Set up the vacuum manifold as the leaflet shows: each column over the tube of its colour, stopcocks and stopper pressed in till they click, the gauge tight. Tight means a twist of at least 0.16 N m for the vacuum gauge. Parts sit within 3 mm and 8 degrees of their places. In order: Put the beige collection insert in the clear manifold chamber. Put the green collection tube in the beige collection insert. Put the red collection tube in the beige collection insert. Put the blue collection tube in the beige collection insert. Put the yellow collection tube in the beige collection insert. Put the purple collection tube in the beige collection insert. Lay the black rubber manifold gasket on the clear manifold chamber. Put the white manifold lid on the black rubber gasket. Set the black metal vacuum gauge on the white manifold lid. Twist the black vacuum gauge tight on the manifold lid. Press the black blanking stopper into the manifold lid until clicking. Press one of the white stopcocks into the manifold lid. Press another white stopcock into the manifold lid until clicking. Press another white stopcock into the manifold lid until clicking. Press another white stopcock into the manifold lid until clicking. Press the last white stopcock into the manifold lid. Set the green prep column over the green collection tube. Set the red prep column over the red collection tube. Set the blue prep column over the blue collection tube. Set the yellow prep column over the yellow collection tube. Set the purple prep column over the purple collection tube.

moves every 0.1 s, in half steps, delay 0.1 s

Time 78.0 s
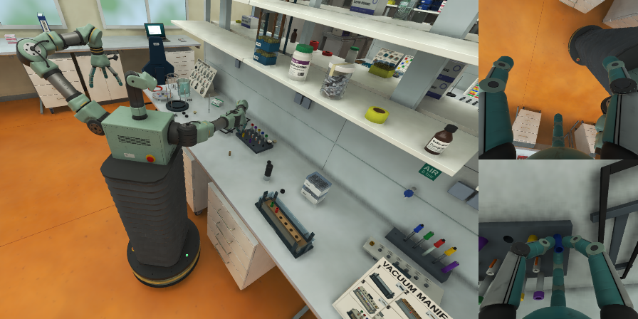C540 R525735617506599512492488599014t500486647i513508647m486508647e505667541 L321632552500600500600500491142t500582647i571459647m429459647e285583492

Rt500508496i490494494m510494495
Rt500510495i488493493m512493493
hold
hold
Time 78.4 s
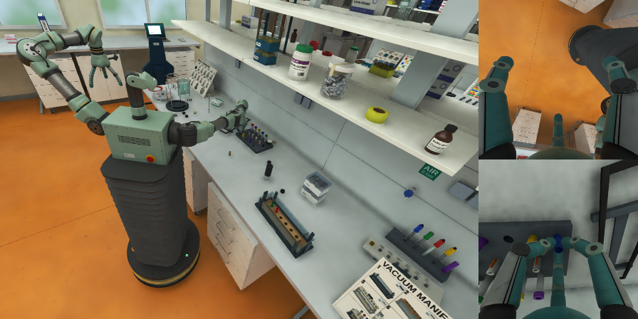C540 R525735617506599512492488599010t500487646i512507646m488507646e505667541 L321632552500600500600500491142t500582647i571459647m429459647e285583492

R497480496
R497462496
R500436496
R501422489
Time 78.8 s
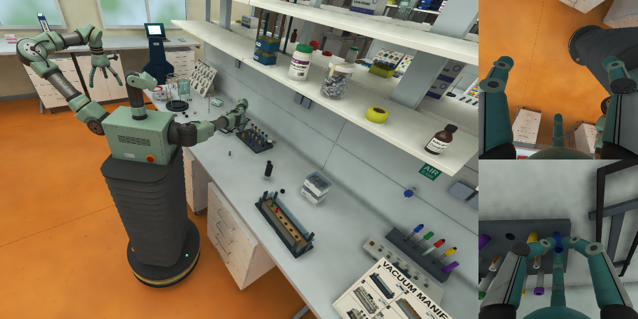C540 R525730617506599512492488599010t500487646i512507646m488507645e507664541 L321632553500600500600500491142t500582647i571459647m429459647e285583492

R508422461
R516432430500502500500
R526450397500504500500
R531464377499504502500
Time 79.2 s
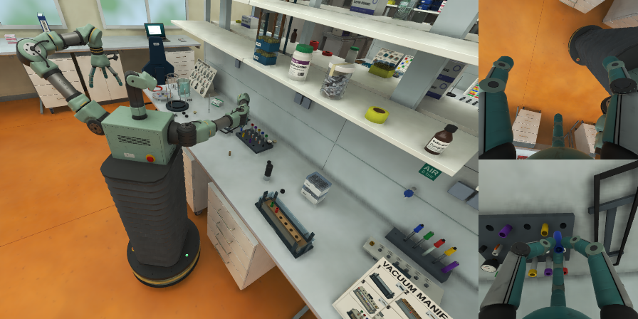C540 R528718608507599513492488599010t500487646i512507646m488507645e519657529 L321632553500600500600500491142t500582647i571459647m429459647e285583492

R533476363499506502500
R537482356497506501500
R537486351497506501500
R538488349497506501500
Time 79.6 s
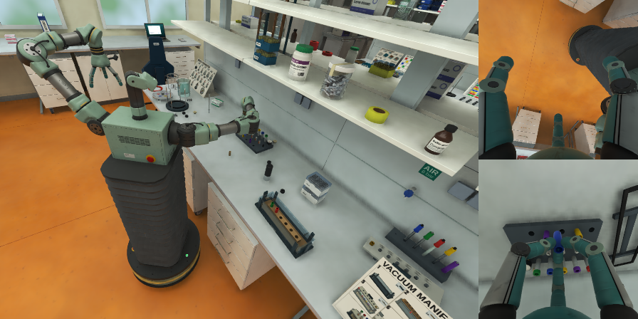C540 R534715583507599512496488599010t500487646i512507646m488506645e533656505 L321632552500600500600500491142t500582647i571459647m429459647e285583492

R537490347499506502500
R538490345499506502500
R539490343499506502500
R539490346497506501500
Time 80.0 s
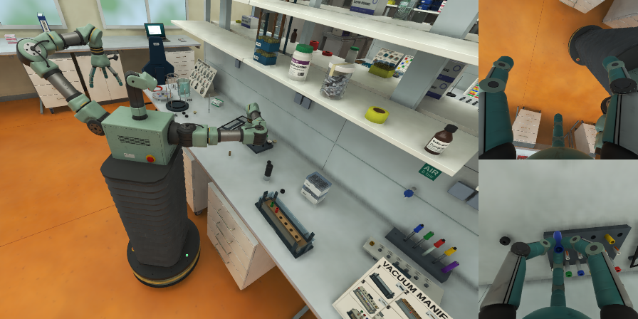C540 R541713556507599512499488599010t500487646i512507646m488506645e540655479 L321632552500600500600500491142t500582647i571459647m429459647e285583492

R539490346497506501500
R537490347497506501500e489504359 Le502500505
R538490345499506502500i489493494m510495495
R537490347499506502500
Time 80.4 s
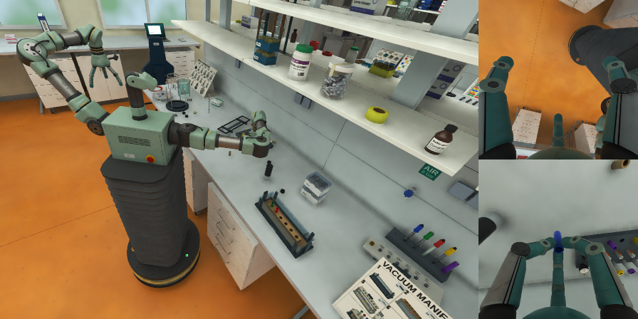C540 R549712529507599511503489599010t500487646i512507646m489507645e538655452 L321632552500600500600500491142t500582647i571459647m429459647e285583492

R538490345497506501500
R538490345497506501500e454496375
R537490347e446498383
R537490347499506502500e440496391
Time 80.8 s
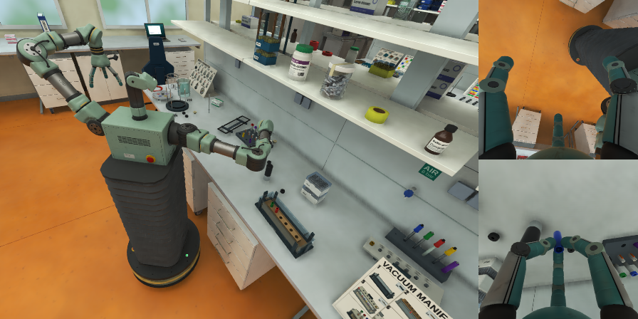C540 R556711502507599510507490599010t500487646i512506646m489507645e530655429 L321632552500600500600500491142t500582647i571459647m429459647e285583493

R537490347497506501500e438492399
R539490346498506499500
R539490346498506499500
R539490346500506500500
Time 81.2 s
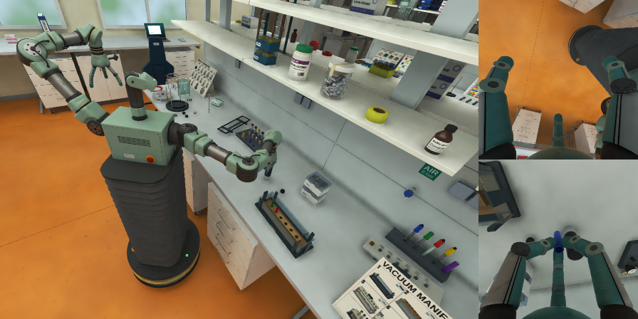C540 R563710475507599509510490599010t500487646i512506646m489507645e519653412 L321632552500600500600500491142t500582647i571459647m429459647e285583493

R538490345498506499500e441482438
R537490347498506499500e446488447
R536490348498506499500e454490458
R536490353499506502500
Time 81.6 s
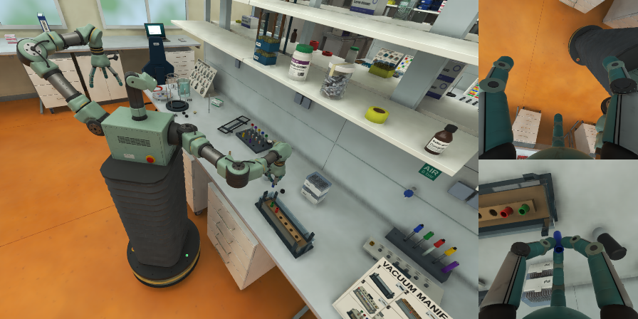C540 R570709448507599509514490599010t500487646i512506646m489507645e509651402 L321632552500600500600500491142t500582647i571459647m429459647e285583493

R535494359497506501500
R533498367498506499500
R529502381
R522508400498504499500
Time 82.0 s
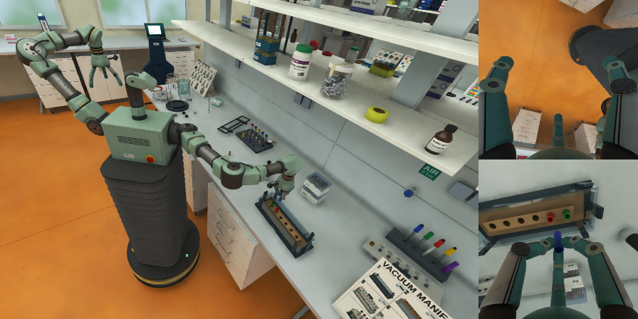C540 R577708424507599508517491598010t500487646i512506646m489507645e505649399 L321632552500600500600500491142t500582647i571459647m429459647e285583493

R514524434
R508542466e500530500
R501550489e503542499
R499546497
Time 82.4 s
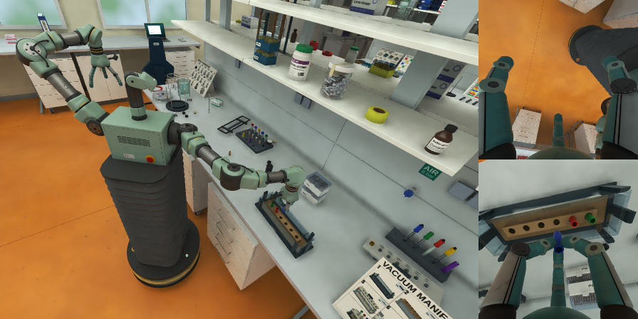C540 R579715416507599507518491598010t500487646i512506646m489507645e506653399 L321632552500600500600500491142t500582647i571459647m429459647e285583493

R497526501
hold
R497500501
hold
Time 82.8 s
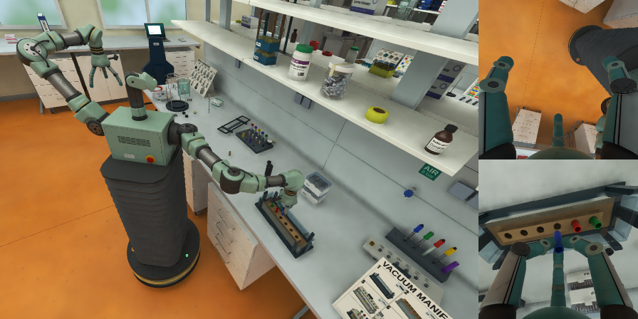C540 R579719416507600507518492598010t500487646i512506646m489507645e506655399 L321632552500600500600500491142t500582647i571459647m429459647e285583493

hold
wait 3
R499498502
hold
hold
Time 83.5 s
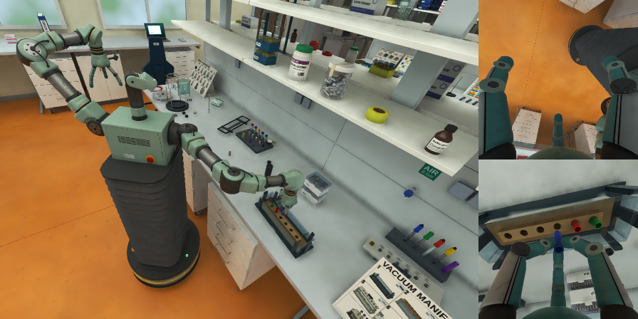C540 R579719416507600507518492598010t500487646i512506646m489507645e506655399 L321632552500600500600500491142t500582647i571459647m429459647e285583493

hold
R498504499498500504500
R498512499496500507500
R497528501
R497538501
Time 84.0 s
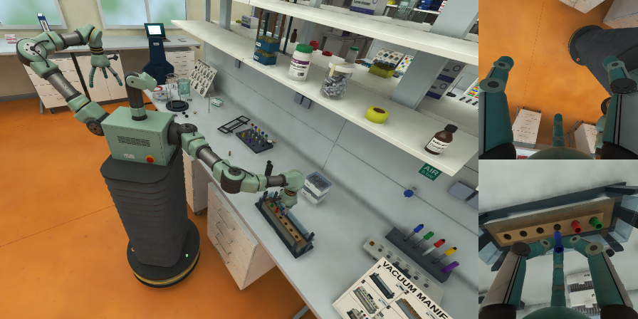C540 R579721416504600506518494598010t500487646i512506646m489507645e508656401 L321632552500600500600500491142t500582647i571459647m429459647e285583493

R497538501
R498530499t501509496m509494495
R498518499
R498512499
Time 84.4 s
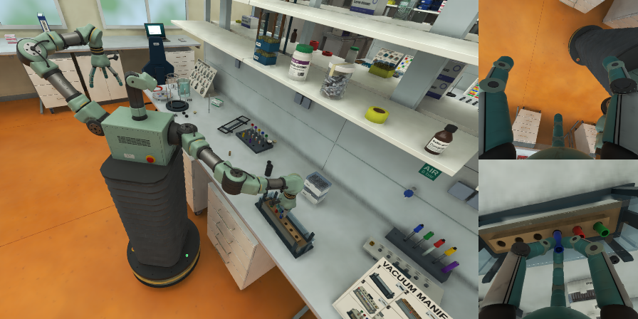C540 R579727416504600506518494598010t500487646i512506646m489507645e508660401 L321632552500600500600500491142t500582647i571459647m429459647e285583493

hold
hold
hold
hold
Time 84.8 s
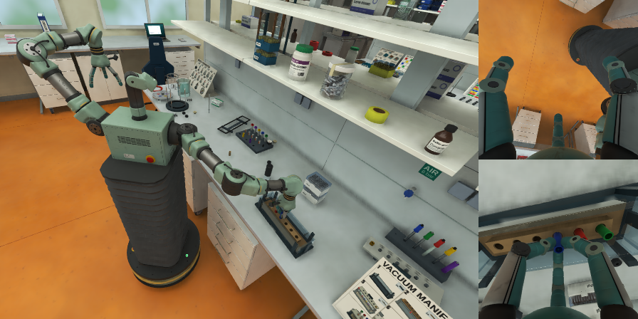C540 R579729416504600505518494598010t500487646i512506646m488507645e508660401 L321632552500600500600500491142t500582647i571459647m429459647e285583493

Rt500505498i494497497m505497498
Rt500500499i499500500m501500500
Rt500499500i501501500m499501500
Rt500497500i502501500m498501500
Rt500496500i503502500m497502500
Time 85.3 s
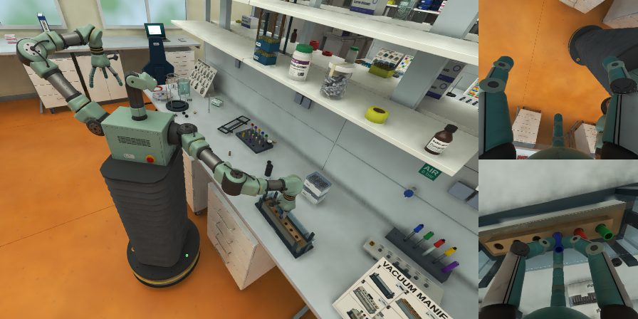C540 R579729416504600505518494598014t500486646i513508646m487508646e508660401 L321632552500600500600500491142t500582647i571459647m429459647e285583493

Rt500494500i505503500m495503500
Rm496502500
Rt500497500
hold
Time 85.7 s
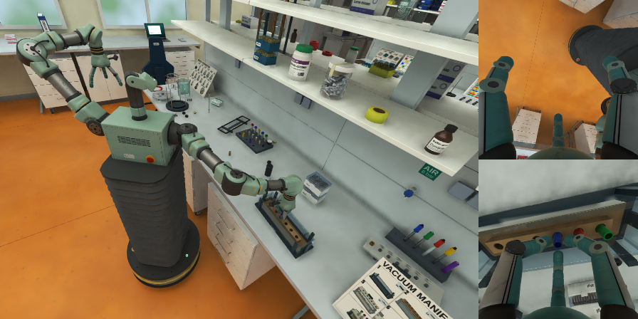C540 R579729416504600505518494598024t500480646i518510646m483510646e508660401 L321632552500600500600500491142t500582647i571459647m429459647e285583493

hold
R496488498
R498474499m499501500
R493456510500498500500
R484444532500492500500
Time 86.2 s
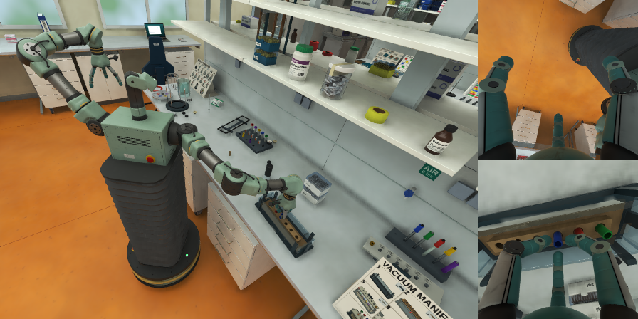C540 R579726416504600505518494598026t500479646i519511646m482510646e508658401 L321632552500600500600500491142t500582647i571459647m429459647e285583493

R474446563500482500500
R462458593500474500500e494480495
R453472615498466499500
R448482630499462497500
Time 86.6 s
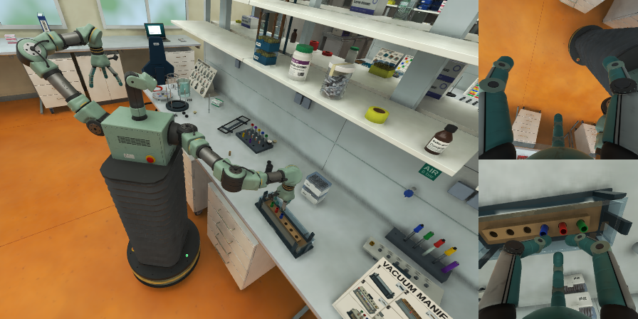C540 R574718428503600505507494600027t500479646i519511646m481511646e507653400 L321632552500600500600500491142t500582647i571459647m429459647e285583493

R443490639499460497500
R443494646501460498500e528504525
R443496648500458500500e542506538
R444498651500458500500e552504552
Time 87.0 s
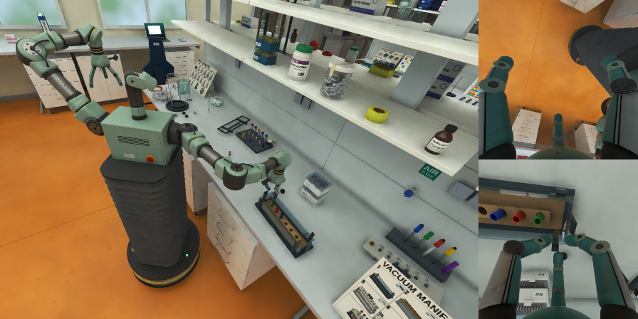C540 R565717452504600505483496598027t500479646i519511646m481511646e511653404 L321632552500600500600500491142t500582647i571459647m429459647e285583493

R446498652498456499500e562502566
R447498650499456497500e566502579
R449496651499456497500e567504586
R452496650501458498500e567500599
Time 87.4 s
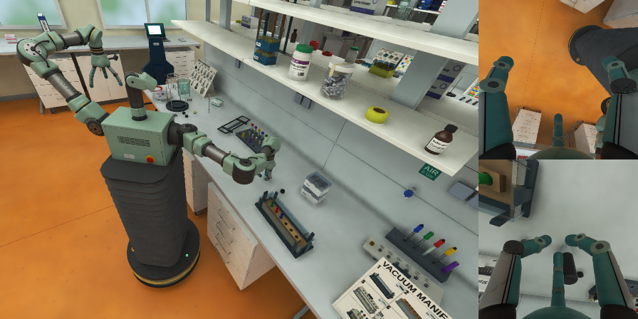C540 R556717479503600505457497590027t500479646i519511646m481511646e522653417 L321632552500600500600500491142t500582647i571459647m429459647e285583493

R455496652500458500500e569506614
R457498653498458499500
R459496653499458497500
R461498654499458497500
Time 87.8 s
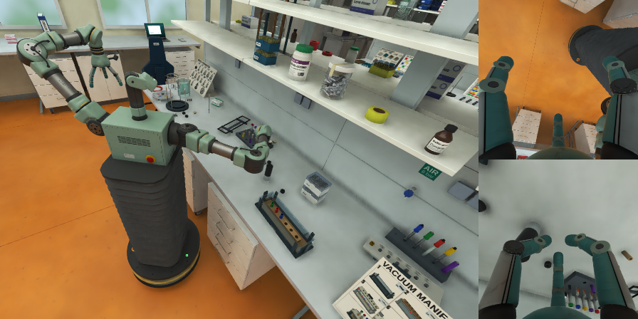C540 R548717507503600504435499576027t500479646i519511646m481511646e534653438 L321632552500600500600500491142t500582647i571459647m429459647e285583493

R463498653501458498500
R463496653501456498500
R465496654501456498500
R469496656499456497500
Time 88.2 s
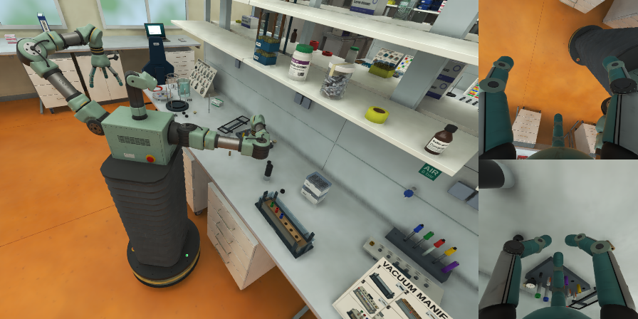C540 R542717534503600505418500557027t500479646i519511646m481511646e540655465 L321632553500600500600500491142t500582647i571459647m429459647e285583493

R471496655499458497500
R473496656499458497500
R476496655501458498500e469506659
R476496655501458498500e456496659
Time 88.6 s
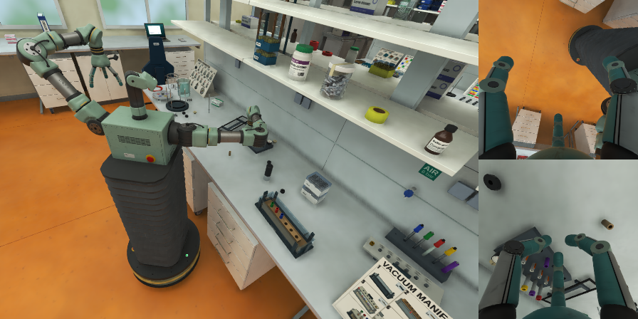C540 R537717562502600504406501534027t500479646i519511646m481511646e537657493 L321632553500600500600500491142t500582647i571459647m429459647e285583492

R479498652501460498500e442496656
R479498648500460496500
R484504634500464496500
R484508619502468496500
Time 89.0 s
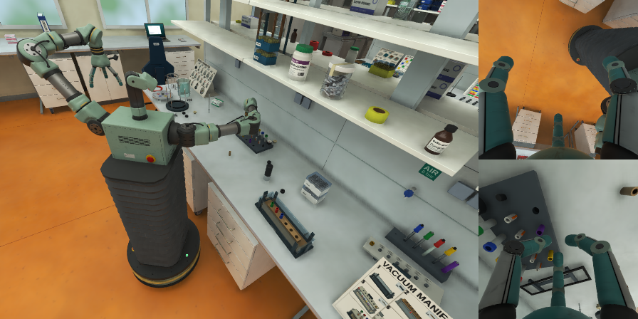C540 R534717589502600504400502509027t500479646i519511646m481511646e526656520 L321632552500600500600500491142t500582647i571459647m429459647e285583492

R488514599501472498500
R491518569501480498500
R493520541501488498500
hold
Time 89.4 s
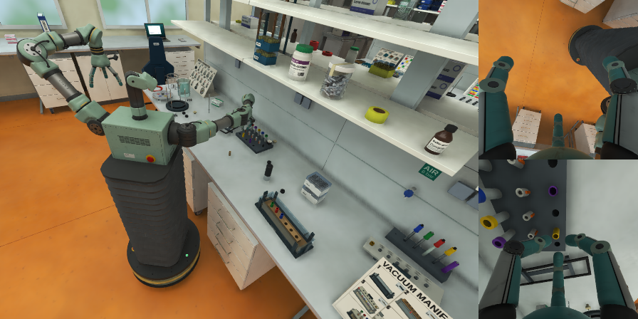C540 R532720607502600504400502493027t500479646i519511646m481511646e512658536 L321632553500600500600500491142t500582647i571459647m429459647e285583492

R498504504
R501498498
hold
hold
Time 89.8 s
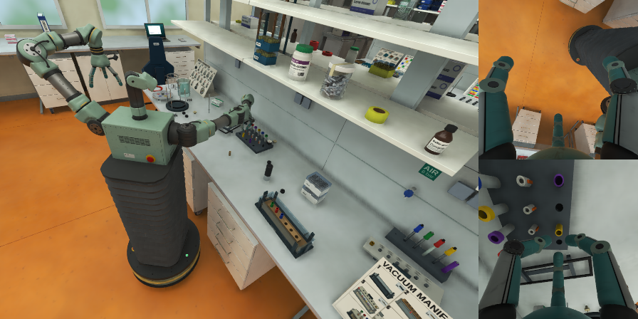C540 R532722608502600504400503492027t500479646i519511646m481511646e511659538 L321632552500600500600500491142t500582647i571459647m429459647e285583492

hold
hold
hold
R499496493
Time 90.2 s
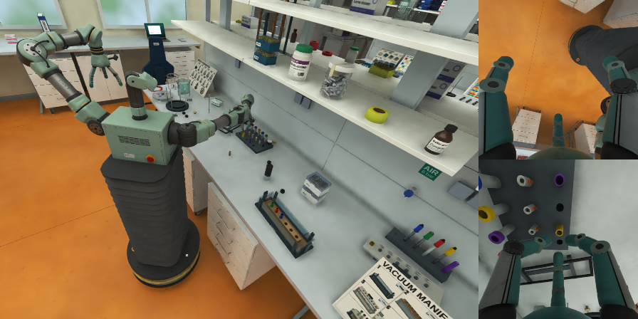C540 R532722608502600504400503492027t500479646i519511646m481511646e511659538 L321632553500600500600500491142t500582647i571459647m429459647e285583492

hold
hold
hold
R495496496
